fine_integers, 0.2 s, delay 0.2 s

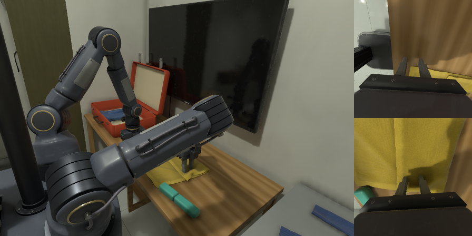R 530 -30 23, 0 0 -100, 100 2 0, 30. L 383 218 35, 0 0 -100, 100 -1 0, 30. Base. Camera 14 -563 581, 58 71 -39, 79 -61 6
53019,-3017,2282,21961,22443,-23,3011,38310,21826,3536,22339,22039,-16,3003,0,0,0

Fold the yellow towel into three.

52542,-2853,3253,22110,22305,-46,3012,38407,21499,3494,22389,21994,-25,3003,1,10,0
